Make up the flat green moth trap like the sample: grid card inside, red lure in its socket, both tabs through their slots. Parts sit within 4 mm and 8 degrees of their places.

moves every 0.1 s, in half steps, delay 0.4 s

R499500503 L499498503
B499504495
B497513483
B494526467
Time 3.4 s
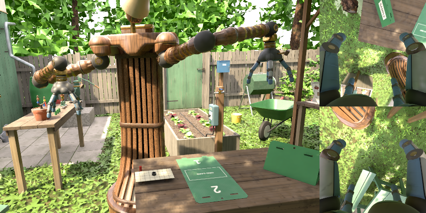C512 R357571572500600499454499411195t500390679i609500679m500609679r391500679e286530644 L657534567504600494460496409195t500610679i610500679m500390679r390500679e557480539

B491539452
B489548442
B489553436
B489554433
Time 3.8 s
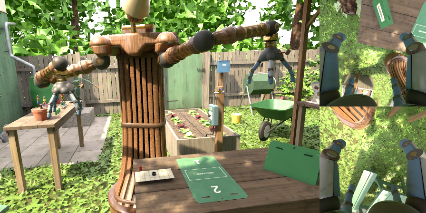C512 R356572575501600499451500413195t500390679i609500679m500609679r391500679e288530647 L656533560504600494456496410195t500610679i610500679m500390679r390500679e557479537

B490551435
B491545442
B493536454
B495525468
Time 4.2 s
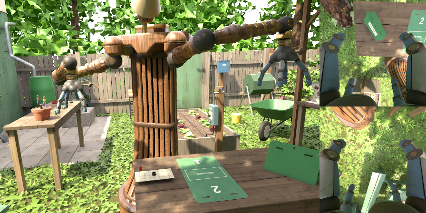C512 R364571596500600499436499423195t500390679i609500679m500609679r391500679e307530677 L656534527502600494441496419195t500610679i610500679m500390679r390500679e554480523

B497512484
R496500505
hold
hold
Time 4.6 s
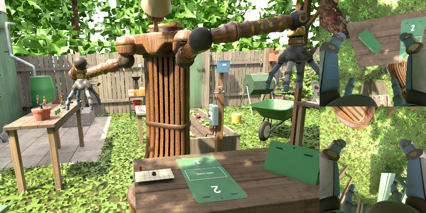C512 R372571612500600499425499434195t500390679i609500679m500609679r391500679e331531703 L649534495501600494428497430195t500610679i610500679m500390679r390500679e546480508

hold
hold
hold
hold
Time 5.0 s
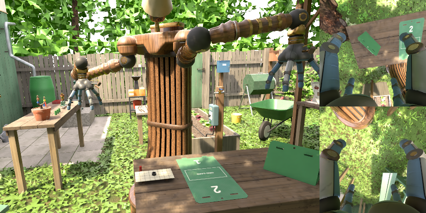C512 R372571614500600499424499436195t500390679i609500679m500609679r391500679e335531708 L647533493501600494427496431195t500610679i610500679m500390679r390500679e545479506

hold
hold
R494502499498502501500t500501500e497490499 L480508491500502500500t500498500i499500500m500501500r501500500
R490504492495504503500t500507502i490500503m500490503r510500503e495478503 L459524478500504500500t500493502i489500503m500511503r511500503
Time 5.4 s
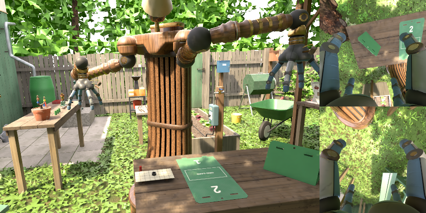C512 R373571613500600499424499435195t500390679i609500679m500609679r391500679e335530707 L648534493501600494427496431195t500610679i610500679m500390679r390500679e545480506

R486508485490506504500t500502500i498500500m500498500r502500500e495466508 L438536468500506500500t500498500i498500500m500502500r502500500
R483510480490508504500t500506499i494500499m500494499r506500499e494468509 L424544460502510499500t500495500i494500500m500506500r506500500
R481510481489508505500t500507500i496500500m500496500r504500500e499482506 L418546461502510499500t500493499i495500499m500505499r505500499
R481512481489508505500t500509502i486500503m500486503r514500503 L416548462500510500500t500492502i488500503m500512503r512500503
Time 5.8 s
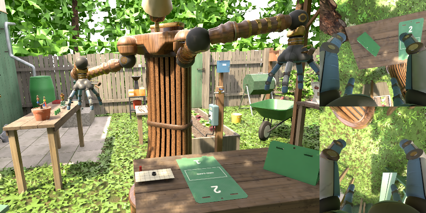C512 R372572613499600498423498436195t500391679i609500679m500609679r391500679e335530707 L645535491501600494427496432195t500608679i609500679m500391679r391500679e544480506

R481512481489510505500t500498500i500500499m500500499r500500499 L415548465500510500500t500502499i501500499m500499499r499500499
R483510480487510506500t500501499i497500499m500497499r503500499 L416550470501510502500t500499499i498500499m500502499r502500499e426532513
R482510478488508507500t500506499i495500498m500495498r505500498 L412550472501510502500t500494499i495500498m500505498r505500498e426524517
R482510478490508506500t500510499i491500499m500491499r509500499 L412550474501510502500t500489500i491500499m500509499r509500499e424524521
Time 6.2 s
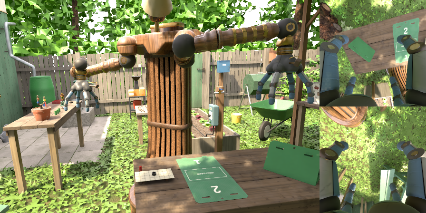C512 R368574608495600492420491441182t500400679i601500680m500602680r399500680e334524709 L628545483501600494422497437181t500600679i600500680m500400680r400500680e529486506

R482512478489508505500t500510499i490500499m500490499r510500499 L411548477500510500500t500489500i490500500m500510500r510500500
R482510478487508506500t500508499i490500499m500490499r510500499 L411548482500510500500t500491500i489500500m500511500r511500500
R483512480488510507500t500506500i490500500m500489500r510500500 L412550486503510501500i489500500m500511500r511500500
R485510479490510506500t500506500i494500500m500494500r506500500 L410550487503510501500t500495500i489500500m500511500r511500500e431530533
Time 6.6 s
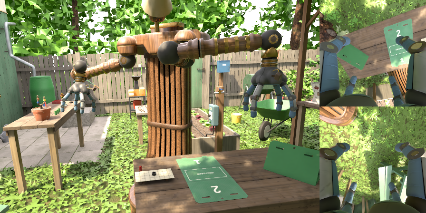C512 R364577602490598484416483448170t500405679i594500680m500594680r406500680e335527710 L609557475500600495418498443171t500596679i594500679m500406679r406500679e512493509

R485510479489508505500t500507500i494500500m500494500r506500500 L410552492500510500500t500494500i489500500m500511500r511500500e430524536
R485510479489508505500t500508500i493500500m500493500r507500500e505518497 L410550494500510500500t500493500i489500500m500511500r511500500
R483510480490508506500t500508500i489500500m500489500r511500500e505514497 L408548500501510502500t500492500i489500500m500511500r511500500
R482510478488508507500t500508500i493500500m500493500r507500500e507512496 L409546502501510502500t500491500i494500500m500506500r506500500
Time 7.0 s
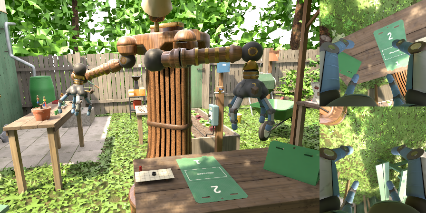C512 R359580597485596477414476456148t500414679i582500679m500582679r418500679e336531710 L589568471501600496414499450148t500586679i582500679m500418679r418500679e496500515

R485514479488510507500t500508500i490500500m500491500r509500500e506524494 L410552506501510502500t500491500i495500500m500505500r505500500
R484510477490510506500t500507500m500493500r507500500 L408548507500510500500t500491500i493500500m500507500r507500500
R484510477489508505500t500510500i489500500m500489500r511500500 L410548513500510500500t500489500i488500500m500512500r512500500
R484510477489508505500t500512500i494500500m500494500r506500500 L409548516501510502500t500488500i488500500m500512500r512500500
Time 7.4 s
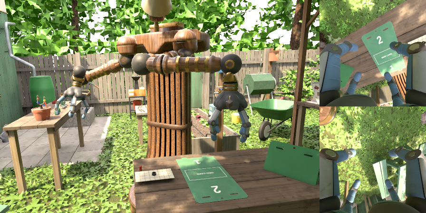C512 R355582591480593471412470463129t500424679i573500679m500573679r427500679e338535710 L568579470500600497410499456126t500577679i569500679m500431679r431500679e480504523

R485510479488508507500t500512500i490500500m500491500r509500500 L411548519503510501500t500488500i488500500m500512500r512500500
R486510478488508507500t500511500 L412546521503510501500t500487500i493500500m500507500r507500500
R485510476490510506500t500506500i489500500m500489500r511500500 L412546526501510502500t500487500i494500500m500506500r506500500e452520563
R485510476490510506500t500506500i494500500m500494500r511500500 L412544528500510500500t500488500i492500500m500508500r508500500e454512563
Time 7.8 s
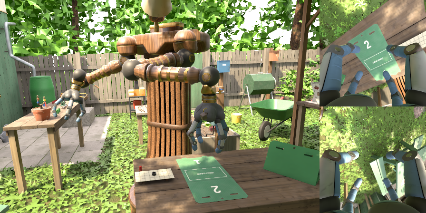C512 R350585586474590465411464473109t500434679i563500679m500563679r436500679e339540709 L547590472500600497407499463105t500565679i560500679m500440679r440500679e467511535

R486512478490508506500t500505500i490500500m500490500r511500500 L412546533501510502500t500494500i494500500m500506500r506500500
R485512479490508506500t500507500r506500500e507520493 L413544534501510502500t500494500i492500500m500508500r508500500
R484510477488508507500t500510500i489500500m500489500r505500500e508520490 L414542536501510502500t500494500i494500500m500506500r506500500
R485508476488508507500t500506500i494500500m500494500r507500500e508522490 L415542541501510502500t500492500i492500500m500508500r508500500
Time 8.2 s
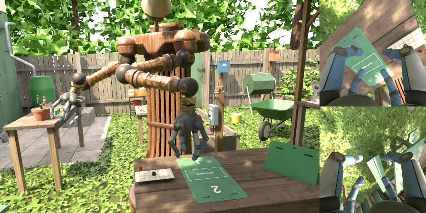C512 R346587580468586460411458482088t500447679i554500679m500554679r446500679e341545708 L527601477500600498404500471079t500548679i551500679m500449679r449500679e455517549

R487508480489508505500t500505500i495500500m500495500r510500500 L417542541500508500500i489500500m500511500r511500500
R487508482491508505500t500505500i495500500m500495500r505500500 L421538539500508500500t500494500i492500500m500508500r508500500
R492506486493506504500i495500500m500495500r505500500 L439530530501506502500t500494499i494500499m500506499r506500499
R496502490t500505500i495500500m500495500r504500500 L461520521501504502500t500496499i497500499m500503499r503500499
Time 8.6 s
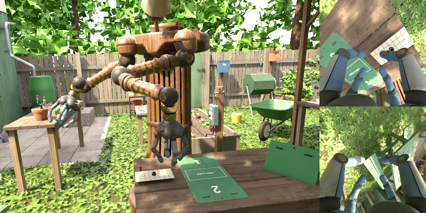C512 R342590575461581456412453491069t500456679i544500679m500544679r454500679e343550706 L507611484500600499402500478063t500540679i542500679m500458679r458500679e446521564

R500500496497502502500t500502500i496500499m500496499r504500499 L483510510t500490496i485500494m500515494r515500494
Rt500511496i484500494m500484494r516500494 Lt500498500i498500500m500502500r502500500
R506498501500500500500t500502500i498500500m500498500r501500500 Lt500495498i492500497m500508497r508500497
Rt500506498i492500497m500492497r508500497 Lt500487494i482500491m500518491r518500491
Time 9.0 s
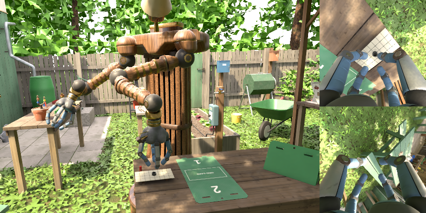C512 R338592571457577453413450498057t500462679i538500679m500539679r462500679e345554704 L491618492500600499401500483046t500532679i533500679m500467679r467500679e440524579

Rt500496502i506500503m500506503r493500503 Lt500502502i503500502m500497502r497500502
R501498502i505500502 Lt500506503
hold
L504498502e500492496
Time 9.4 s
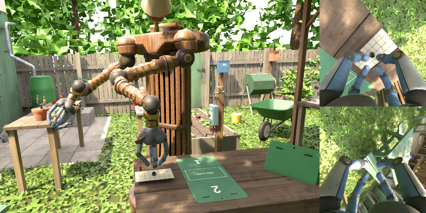C512 R338592571456577453413450499042t500468677i529500677m500530677r471500677e345555704 L490619493500600499401500483033t500527677i525500676m500475676r475500676e439525581

R506496501 L506498501e501496494
Le501500497
hold
L503498501
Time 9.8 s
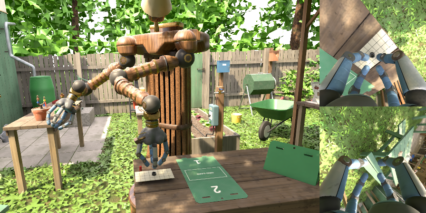C512 R338592571456577453413450499049t500466679i534500679m500534679r466500679e345555704 L490619493500600500401500483038t500529678i528500679m500472679r472500679e439525581

hold
L503508501t500499500i499500500m500501500r501500500
L502528499t500497499i495500498m500505498r505500498
L503538498t500498500i498500500m500502500r502500500
L503538498t500496500i496500500m500504500r504500500
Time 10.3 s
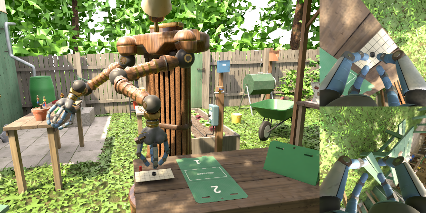C512 R339592571456577453413450499050t500465679i535500679m500534679r465500679e345555704 L490619493500600500401500483040t500530679i529500679m500471679r471500679e439524580

L502532499500502500500i497500501
L503526501t500500501i499500500m500501500r501500500
L504516502t500497499i494500498m500506498r506500498
L503506501t500498500i499500500m500501500r501500500
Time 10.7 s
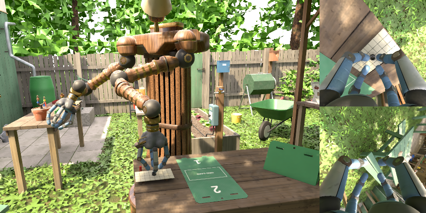C512 R339592571456577453413450499050t500465679i535500679m500534679r465500679e345555704 L490625492500600500401500483035t500528678i527500678m500473678r473500678e440527580

L503500501t500497499i496500499m500503499r503500499
Lt500499501i500500501m500500501r500500501
L503500501t500496501i496500501m500503501r503500501
Lm500503501r503500501
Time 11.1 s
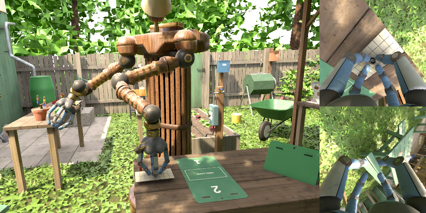C512 R339592571456577453413450499050t500465679i535500679m500534679r465500679e345555704 L490630492500600500401500484028t500525678i523500678m500477678r477500678e441530579

Lt500495500i495500500m500505500r505500500
Li500500499m500505500r505500500
L503502501t500500499m500505500r505500500
Lt500498499i497501499m500502499r502500499
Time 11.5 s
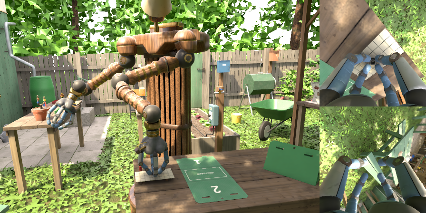C512 R339592571456577453413450499050t500465679i535500679m500534679r465500679e345555704 L490630492500600500401500484023t500521679i521500679m500478679r478500679e441531579

Lt500494498i491501497m500505497r505500497
Lt500491496i488500495m500508495r508500495
hold
Lt500493496m500509495
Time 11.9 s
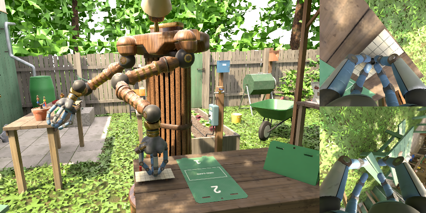C512 R339592571456577453413450499050t500465679i535500679m500534679r465500679e345555704 L490630492500600500401500484018t500520679i521500679m500482680r483500680e441531579

Li490501495
hold
L503498501
L504484500
L510468501e495478496
L539460506
L575464511
L596480511
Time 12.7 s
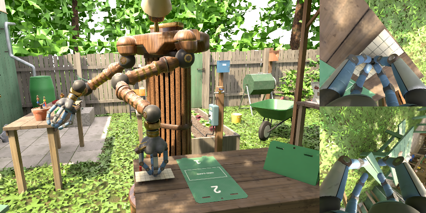C512 R339592571456577453413450499050t500465679i535500679m500534679r465500679e345555704 L490630492500600500401500484016t500518679i519499679m500483679r483500679e441531579

L608494511
L611500512
L612502514e534518444
R501498502 L612502514500502500500
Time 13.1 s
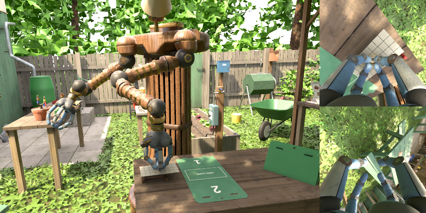C512 R338592571456577453413450499050t500465679i535500679m500535679r465500679e345555704 L498623493500600499401500484016t500518679i519499679m500483679r483500679e442527577

L612500514
L612500514
L604500513
L582502511
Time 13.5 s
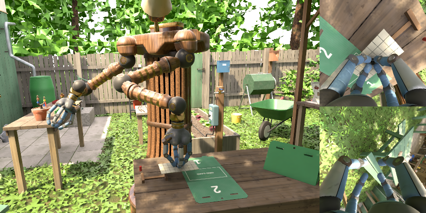C512 R339592571456577453413450499050t500465679i535500679m500535679r465500679e345555704 L522622496500600500401500484016t500518679i519499679m500483679r483500679e448531566

L556502508e528508469
L528500504
hold
Lt500494497i490502496m501508496
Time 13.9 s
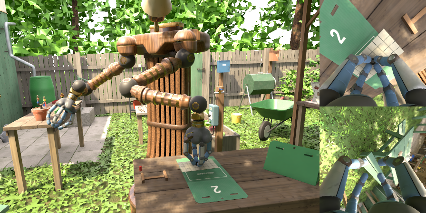C512 R339592571456577453413450499050t500465679i535500679m500535679r465500679e345555704 L546622499500600500401500485016t500518679i519499679m500483679r483500679e459537553

hold
L503502501
L502520499500504500500
L501538497500506500500
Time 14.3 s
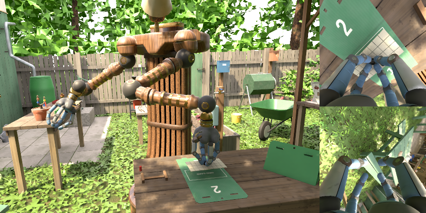C512 R338592571456577453413450499050t500465679i535500679m500535679r465500679e345555704 L553623500500600500401500485016t500518679i519499679m500483679r483500679e463538548

L501540497500506500500
L501534497
L502528499
L504522502t500495498i492501496m501506497r506500497
